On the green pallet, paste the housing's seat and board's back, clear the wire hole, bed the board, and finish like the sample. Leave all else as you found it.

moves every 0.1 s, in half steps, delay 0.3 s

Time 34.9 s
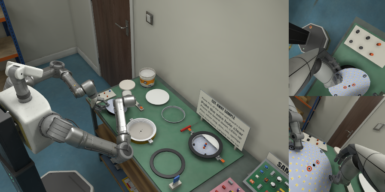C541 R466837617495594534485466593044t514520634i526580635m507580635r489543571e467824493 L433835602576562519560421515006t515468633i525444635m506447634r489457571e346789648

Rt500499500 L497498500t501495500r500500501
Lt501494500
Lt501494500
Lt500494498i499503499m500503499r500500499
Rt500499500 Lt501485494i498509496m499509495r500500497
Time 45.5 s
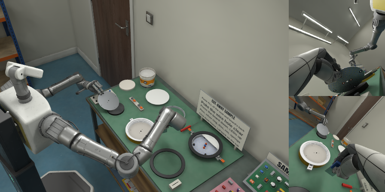C541 R528807533498598518469483594002t517542633i525561636m506560635r489546560e480776440 L424825625575529441477596518000t517460633i525448635m506448634r489453560e305836625

R473484633511514500500t506546471 Lt499454472
R473484633511514500500t506546471 Lt499454472
R474484632511514500500t506546471 Lt498454472
R473486633513514501500t506546471 Lt498454472
R474486635511514500500t505546471 Lt498454472
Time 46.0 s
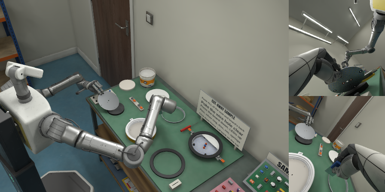C541 R522804568499596526481474595002t517542633i525561636m506560635r489546560e486783459 L424825625575529441477596518000t517460633i525448635m506448634r489453560e304836625

R473486633511514500500t505546471 Lt498454472
R473484633513516498500t505546471 Lt498454472
R473486633513516498500t505546471 Lt498454472
R473486633511514500500t505546471 Lt498454472
R473486633511514500500t505546471i494472485 Lt498454472i493522487
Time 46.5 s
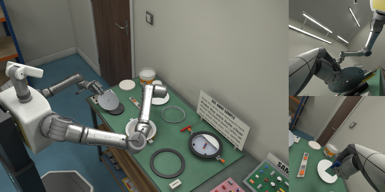C541 R517801603501594534494466594002t517542633i525561636m506560635r489546560e487788485 L424825626575529441477596518000t517460633i525448635m506448634r489453560e304836625

R473486633511514500500t505546471 Lt498454472
R472486632511514500500t505546471 Lt498454472
R473484630510514498500t505546471i493473486 Lt498454472i493522488
R474486623510514498500t505546471 Lt498454472
R476488608510514498500t505546471 Lt498454472
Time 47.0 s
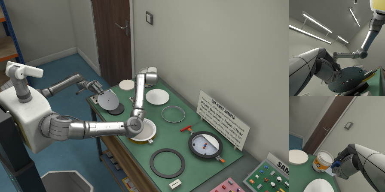C541 R511798638504590542506457590002t517542634i526560636m506560635r489546560e482789514 L424825626575529441477596518000t517460633i525448635m506448634r489453560e304836625

R481492579507510499500t505546471 Lt497455472
R489494548504506499500t504546471 Lt497455472
R495494520503504497500t504546471 Lt497455472
Rt504546471 Lt497455472
Rt504546471 Lt497455472
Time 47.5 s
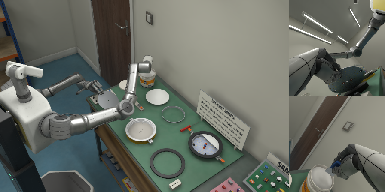C541 R505795668508587548516451586002t517542634i526561636m506560635r489546560e468784541 L423825626575529441477596518000t517460633i525448635m506448634r489453560e304836625

Rt504546471 Lt497455472
R499502499t504546471 Lt497455472m498519487
R499512504500498500500t504546471 Lt497455472
R499526510t504546471 Lt497455472
R500538514499496501500t504546471i493472485 Lt497455472
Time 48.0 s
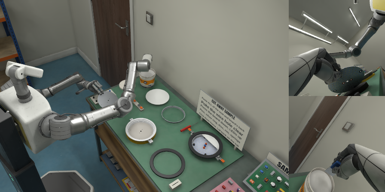C541 R505794671510587549517450585002t517542634i526561636m506560635r489546560e466783544 L423825626575529441477596518000t517460633i525448635m506448634r489453560e304836625

R502544516499494501500t504546471 Lt497455472
R499536507t504546471 Lt497455472
R499526496t504546471 Lt497455472
R497512486t504546472 Lt497455472
R496504479t504546472 Lt497455472
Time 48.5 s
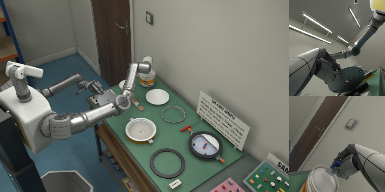C541 R505802675507587548514451586002t517542634i526561636m506560635r489546560e462781549 L423825626575529441477596518000t517460633i525448635m506448634r489453560e304836625

R494502475t504546472 Lt497455472
R494500475t504546471e517512477 L500498497t497455473
R494500475t504546471e515510479 Lt497455473
R495498473t504546471 Lt497455473
R496486479t504546472 Lt497455472
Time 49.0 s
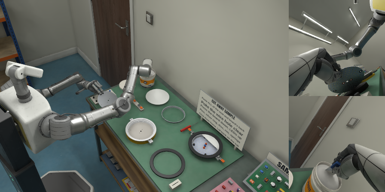C541 R505806672507587549514451586003t517542634i526560636m506560634r489546560e464786546 L423825626575529441477596518000t517460633i525448635m506448634r489453560e304836625

R497468486t504546472 Lt497455473
R497448480499496501500t503546471 Lt497455473
R498442462499492501500t503546471 Lt497455473
R501466425500486500500t503546471 Lt497455473
R502502392500478500500t503546472m499478487 Lt497455473
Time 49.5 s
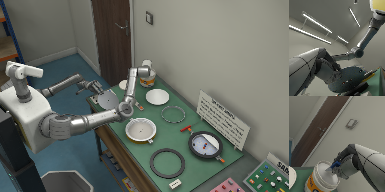C541 R504803668507587549514451586003t517541634i526560635m506560634r489546560e468788540 L423825626575529441477596518000t517460633i525448635m506448634r489453560e304836625

R506524368499472501500t503546472 Lt497455473
R504526361496470501500t503546472 Lt497455473
R501528359496470501500t503546472 Lt497455473
R500528360497470500500t503546472 Lt497455473
R501528361497470503500t503546472 Lt497455473
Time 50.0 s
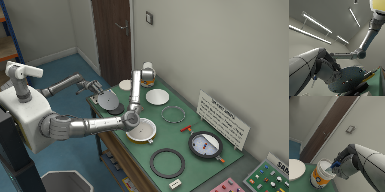C541 R504799647501587549501451587003t517541634i526560635m507560635r489546560e479791520 L423825626575529441477596518000t517460633i525448635m506448634r489453560e304836625

R503530360497468503500t503546472 Lt497455473
R503530360496468501500t503546472 Lt497455473
R501528361496468501500t503546472 Lt497455473
R501528361496470501500t503546472 Lt497455473
R501528361496470501500t503546472 Lt497455473
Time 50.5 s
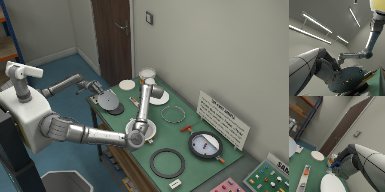C541 R504806610489588545478453586003t517541634i526560635m507560635r489546560e485795488 L423825626575529441477596518000t517460633i525448635m506448634r489453560e304836625

R502528367496470501500t503546472 Lt497455473
R500528377497472503500t503546472e491494441 Lt497455473
R499532407499478501500t503546472 Lt497455473
R498538439499486501500t503546472 Lt497455473
R497548472497492500500t503546472 Lt497455473
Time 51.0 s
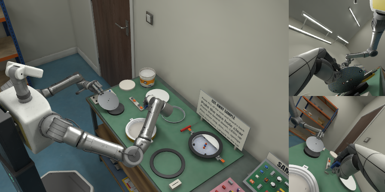C541 R504814574478590539456455578003t517541634i526560635m507560635r489546560e483797465 L423825625575529441477596518000t517460633i525448635m506448634r489453560e304836625

R497552492t503546472 Lt497455473
R496542499t503546472 Lt497455473
R497528497t503546472i493472485 Lt497455473
R507512484t503546472 Lt497455473
R519502469t503546472 Lt497455473
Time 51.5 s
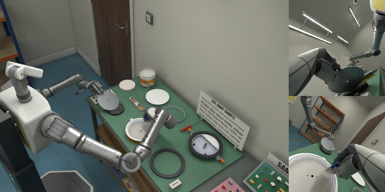C541 R504825560474590536448456573003t517541634i526560635m507560635r489546560e480799458 L424825625575529441477596518000t517460633i525448635m506448634r489453560e304836625

R531500452t503546472 Lt497455473
R536500440t503546472 Lt497455473
R535500444t503546472 Lt497455473
R524500459t503546472 Lt497455473
R506498489t503546472 Lt497455473
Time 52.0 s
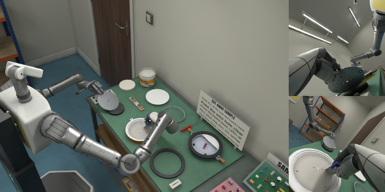C541 R508829554473590535448456573003t517541634i526560635m507560635r489546560e479800456 L423825625575529441477596518000t517460633i525448635m506448634r489453560e304836625

R489498514t503546472e504496510 Lt497455473
R472498537t503546472e504502516 Lt497455473
R462500550t503546472e502512521 Lt497455473
R458500557t502546472e502514524 Lt497455473
R457500553t502546472 Lt497455473
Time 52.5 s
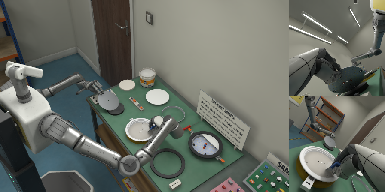C541 R513829547473590535448456573003t517541634i526560635m507560634r489546560e479798454 L424825625575529441477596518000t517460633i525448635m506448634r489453560e305835625

R448500536500500500500t502546472 Lt497455473
R439500519t502546472 Lt497455473
R442504508t502546472 Lt497455473
R456506505t502545472 Lt497455473
R484502490t502546472 Lt497455473m498518488
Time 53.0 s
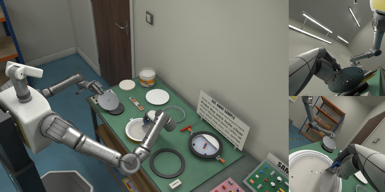C541 R503829559474590535448456573002t517541634i526560635m507560634r489546560e479801457 L424825625575529441477596518000t517460633i525448635m506448634r489453560e305836625

R508502474t502546472 Lt497455473
R526500456t502546472 Lt497455473
R535500442t502546472 Lt497455473
R540500436t502546472 Lt497455473
R540500436t502546472e500482480 Lt497455473
